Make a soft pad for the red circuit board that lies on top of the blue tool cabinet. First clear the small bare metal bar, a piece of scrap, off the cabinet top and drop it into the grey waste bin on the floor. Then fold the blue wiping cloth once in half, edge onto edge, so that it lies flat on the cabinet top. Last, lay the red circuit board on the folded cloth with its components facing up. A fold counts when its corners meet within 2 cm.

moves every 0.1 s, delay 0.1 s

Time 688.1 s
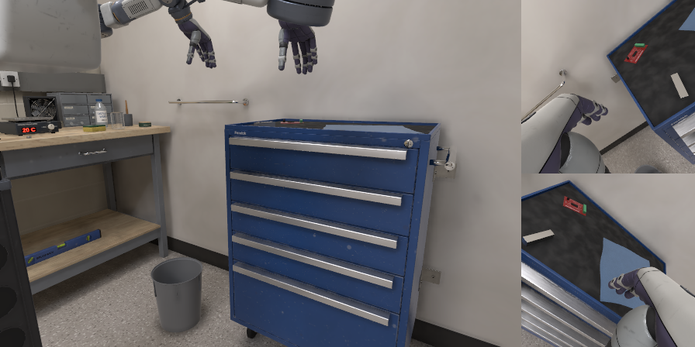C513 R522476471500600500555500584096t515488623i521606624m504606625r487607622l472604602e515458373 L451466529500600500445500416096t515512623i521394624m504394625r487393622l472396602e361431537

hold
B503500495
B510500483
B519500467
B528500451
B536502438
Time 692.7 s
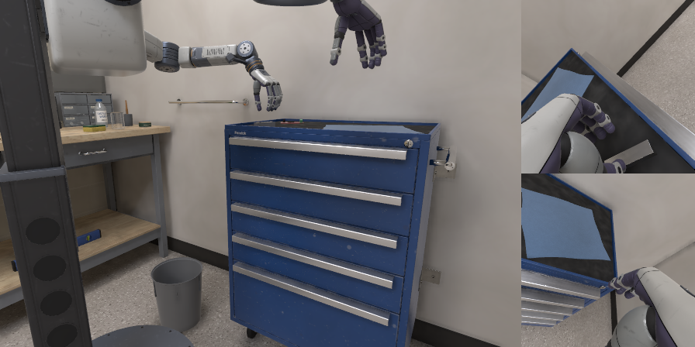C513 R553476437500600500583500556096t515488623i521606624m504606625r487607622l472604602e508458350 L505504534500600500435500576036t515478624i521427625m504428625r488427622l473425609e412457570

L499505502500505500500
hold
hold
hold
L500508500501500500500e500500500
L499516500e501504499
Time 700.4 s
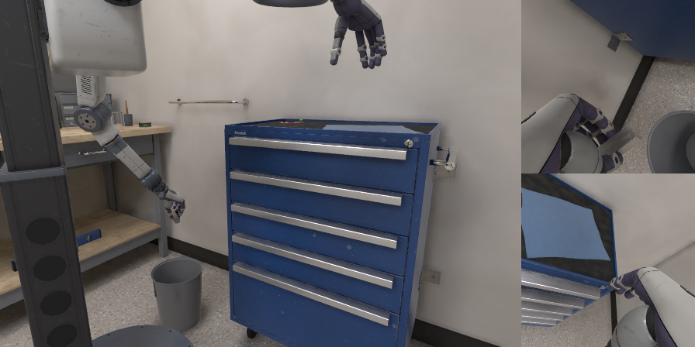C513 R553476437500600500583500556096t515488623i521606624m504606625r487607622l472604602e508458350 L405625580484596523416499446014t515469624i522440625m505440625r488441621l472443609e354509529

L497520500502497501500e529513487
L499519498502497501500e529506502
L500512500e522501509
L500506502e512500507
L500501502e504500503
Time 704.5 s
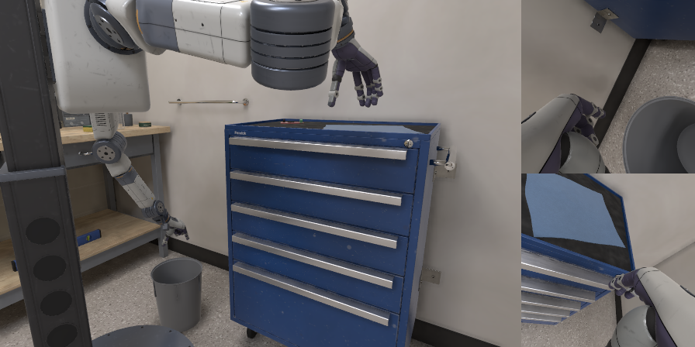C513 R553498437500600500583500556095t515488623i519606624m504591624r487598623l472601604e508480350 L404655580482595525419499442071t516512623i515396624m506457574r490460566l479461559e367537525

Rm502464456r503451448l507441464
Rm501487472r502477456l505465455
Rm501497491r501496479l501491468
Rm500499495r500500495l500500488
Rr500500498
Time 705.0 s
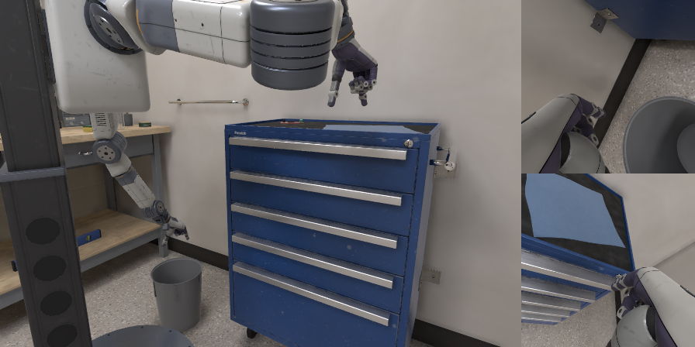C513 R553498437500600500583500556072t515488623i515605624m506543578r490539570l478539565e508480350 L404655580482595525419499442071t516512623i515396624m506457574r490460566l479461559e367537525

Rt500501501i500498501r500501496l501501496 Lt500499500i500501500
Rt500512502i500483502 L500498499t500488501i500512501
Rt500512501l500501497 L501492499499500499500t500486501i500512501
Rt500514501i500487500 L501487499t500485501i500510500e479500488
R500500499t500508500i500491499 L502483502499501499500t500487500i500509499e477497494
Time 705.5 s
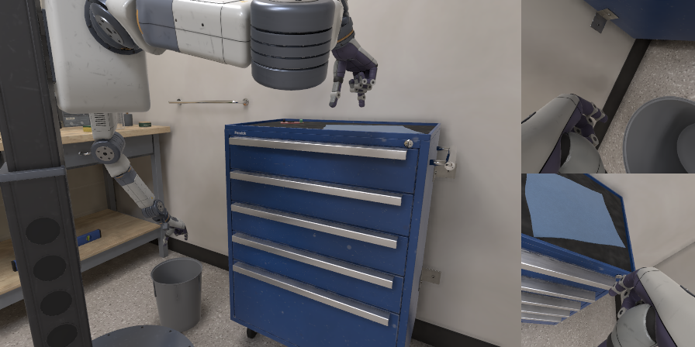C513 R553498437500600500583500556057t515495624i515591626m506544575r490540566l479539560e508480350 L404654580482595524419499442056t516503624i515407626m506457574r490460566l479461559e365537523

Ri500489500 L503483501499502499500t500486500i500510500e476491507
Rt500502498i500487500 L504476502499502498500t500486500i500511500e468480525
Rt500508499i500488500 L504467499497502498500t500488500i500512500e462469537
Rt500511500i500495500 L503459497495503498500t500490500i500512500e461462542
Rt500511500i500495500 L505451495494503497500t500499500i500503500e465456541
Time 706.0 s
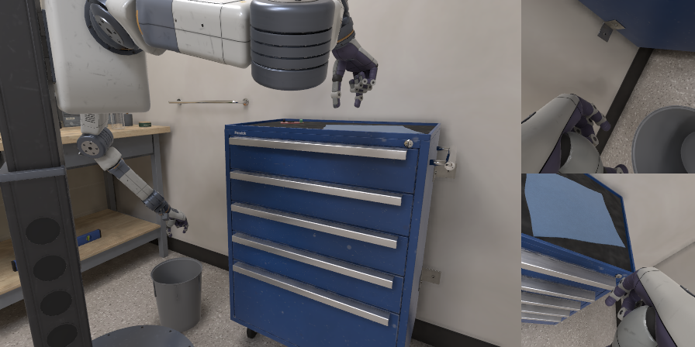C513 R553498437500600500583500556038t515506624i515575625m506543575r490540566l479539560e508480350 L406643580485596523417500444029t516483624i515422626m506457574r490460566l479461559e352531530

R500500500t500511500 L506444496494504496500t500489498i501512498m500500498r500500498l500500499e469451542
Rt500510500 L508440497494504496500t500498500i500503500m500499500r500500501l501500500
Rt500505499i500492498m500500499 L508439497494504496500t500492499i501511498m500500499r500500499
Rt500502500i500499500m500500499 L508438497493504496500t499502501i499497501m500500501r500500501l500500501
Rt500505499i500494499 L508438497493504496500
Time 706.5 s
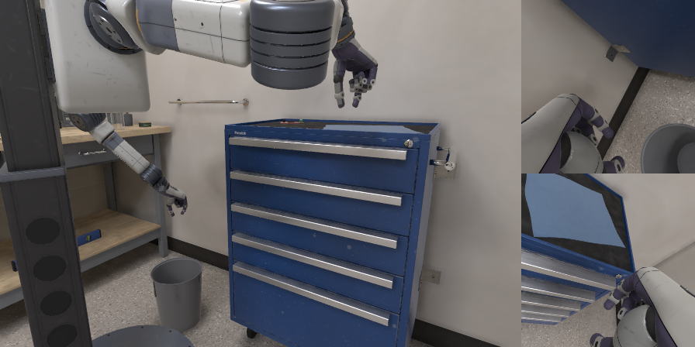C513 R553498437500600500583500556018t515522624i515567625m506543574r490540566l479539560e508480350 L409614578491599514414500450013t516473624i516435625m506456573r490460566l479461559e336503552

Rt501515497i502488497m500500498r500500497l500500498 L510439497494503496500i499495501m500500501
Rt500502500i500499500m500500501r500499500l501500500 L511439497495503496500
Ri499506501r500500501 L512439497495502496500
Rt499493502l500500501 L513440496495501497500
L516441494495500497500
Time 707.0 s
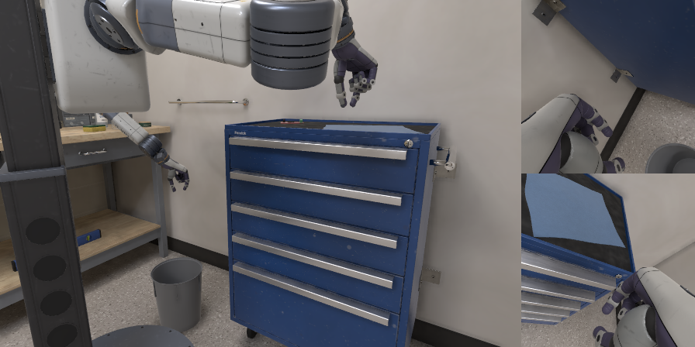C513 R553498437500600500583500556011t515527623i516565624m506543574r490540565l479539559e508480350 L413588576497600506411500454018t515476625i515430626m506456574r490460566l478461560e334482561

L518441494496499498500
L519441493497498498500
L520442492497497498500
L522443491498497498500
L524444491498496499500
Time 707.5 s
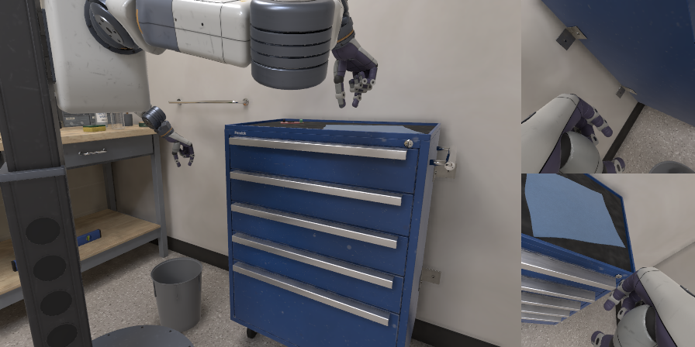C513 R553498437500600500583500556017t515524625i515569625m506543574r490540566l478539560e508480350 L422559572501600500412501452018t515476625i515430626m506456574r490460566l478461560e336459566

L525445490498495499500e499485498
L526445490498494499500e498494498
L526445490498494499500e498502499
L526445490499494499500e501511502
L526446490499494499500
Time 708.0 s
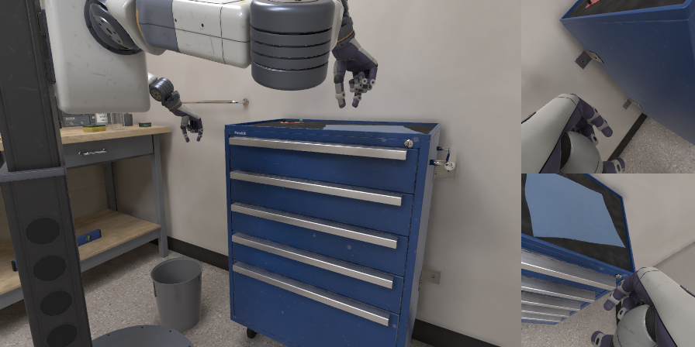C513 R553498437500600500583500556017t515524625i515569625m506543574r490540566l478539560e508481350 L435530566503600497417501444018t515476625i515430626m506456574r490460566l478461560e336453566

L527446490498494498500e512564505
L529450489498494498500e532585509
L533453488498494498500e556582513
L540459486498493499500e577564517
L546463485498492498500e590543514
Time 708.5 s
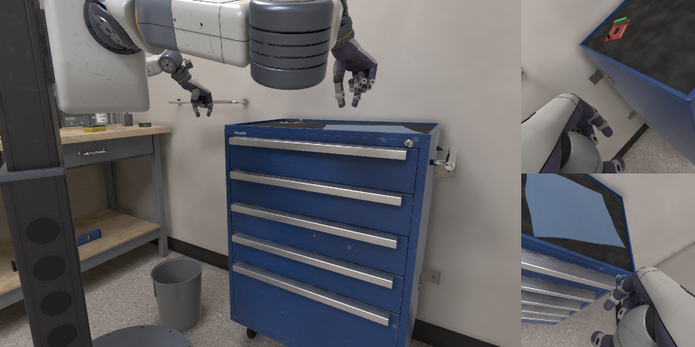C513 R553498437500600500583500556017t515524625i515569625m506543574r490540566l478539560e508480350 L447508561506600495423501436018t515476625i515430626m506456574r490460566l478461560e346480569

L551470483498491497500e589523511
L553477482498491497500e581504508
L556485481498491496500e572490506
L558492482498490496500e567490500
L558498482497490495500e562498492
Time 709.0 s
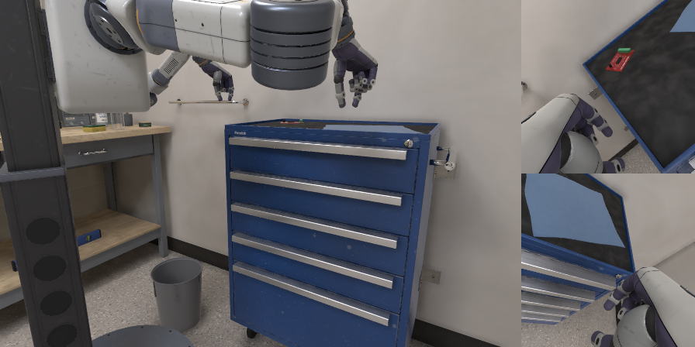C513 R553498437500600500583500556017t515524625i515569625m506543574r490540566l478539560e508480350 L474494551512599492434502425018t515476625i515430626m506456574r490460566l478461560e392488572

L558500482497491495500e559503486
L558502482498491495500
L559502482498491495500
L558503482498491494500
L559503482497491494500
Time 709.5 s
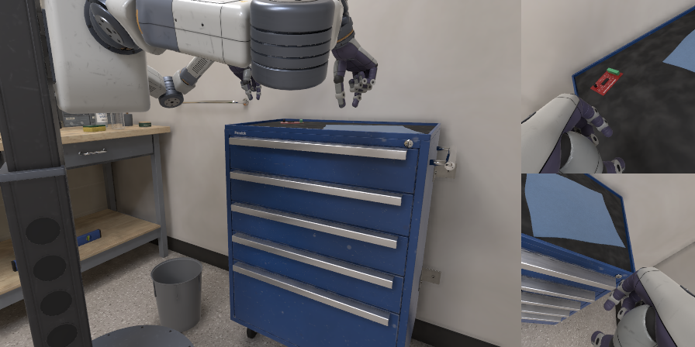C513 R553498437500600500583500556017t515524625i515569625m506543574r490540566l478539560e508480350 L499494542520598490445503416018t515476625i515430626m506456574r490460566l478461560e415489565

L558502482497490494500
L558502482498490495500
L558502482498491495500e541486472
L558502482498491495500e538477474
L558502483497491494500e538477470
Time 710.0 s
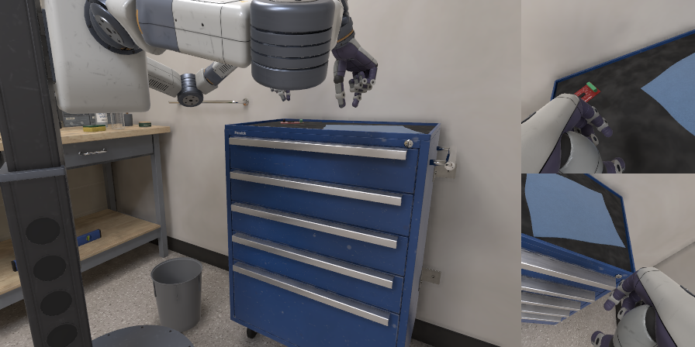C513 R553498437500600500583500556017t515524625i515569625m506543574r490540566l478539560e508480350 L530495531530595490460502408018t515476625i515430626m506456574r490460566l478461560e441484548

L558503483497491494500
L557507483497491494500e536483458
L555512485498491495500e533475458
L544523491498493496500e522477469
L529533499499496497500e513486481
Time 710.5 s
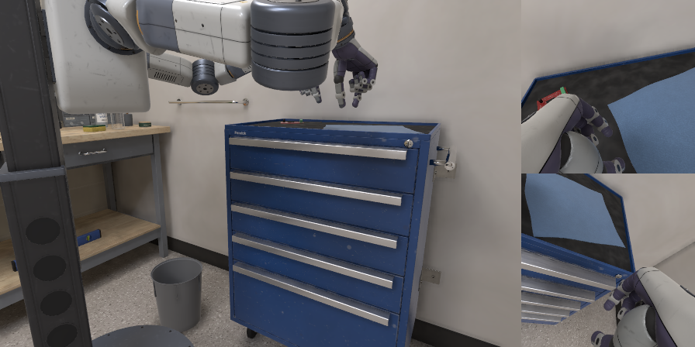C513 R553498437500600500583500556017t515524625i515569625m506543574r490540566l478539560e508480350 L557498522538592491475501403018t515476625i515430626m506456574r490460566l478461560e456473528

L514535505499498498500e504495494
L505528507e500499501
L501517505e498500503
hold
hold
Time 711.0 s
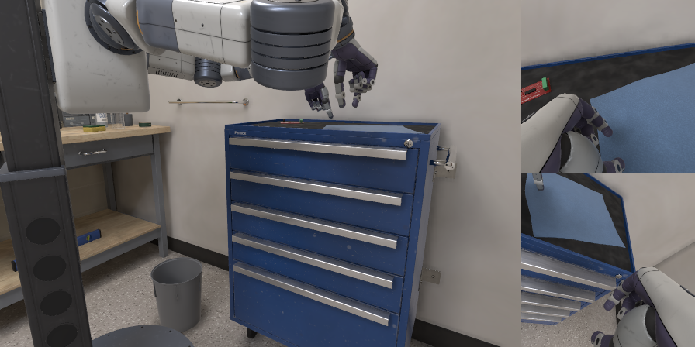C513 R553498437500600500583500556017t515524625i515569625m506543574r490540566l478539560e508480350 L563510523541591491477500403018t515476625i515430626m506456574r490460566l478461560e457472527

hold
hold
L499503501t500502500i500498500
L497511501
L495518501
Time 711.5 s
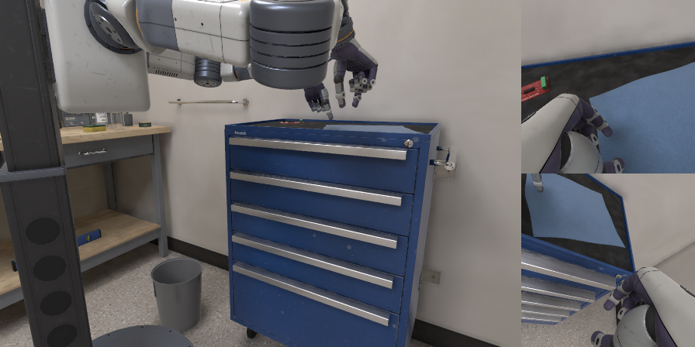C513 R553498437500600500583500556017t515524625i515569625m506543574r490540566l478539560e508480350 L562511523541591491477500403019t515477625i515430626m506456574r490460566l478461560e457473527

L495519501499500499500
L497515501
L498510500
L499505500
L500502500
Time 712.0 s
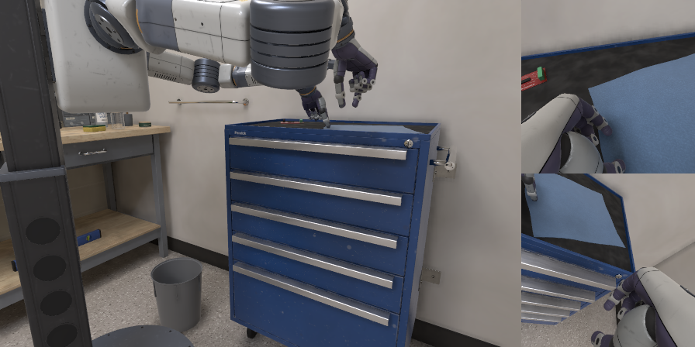C513 R553498437500600500583500556017t515524625i515569625m506543574r490540566l478539560e508480350 L561518524542590490477500403020t515478625i515429626m506456574r490460566l478461560e455477529

L500503500
L500504500
hold
L501504500
hold
Lt499501500i499500500
hold
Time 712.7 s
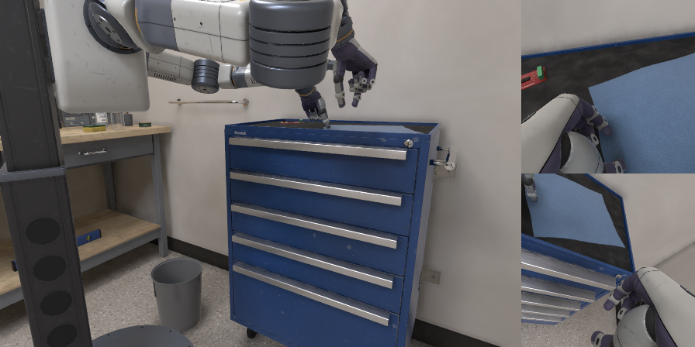C513 R553498437500600500583500556017t515524625i515569625m506543574r490540566l478539560e508480350 L561518524542590490477500403020t515478624i515429625m506456574r490460566l478461560e455477529

L500504500t499503500i499498500
L496504504501502502500
L492504510501505504500t499504500i499497500
L487504515502506506500
L485503518502507506500
L485503519502507506500t497501500i500497500
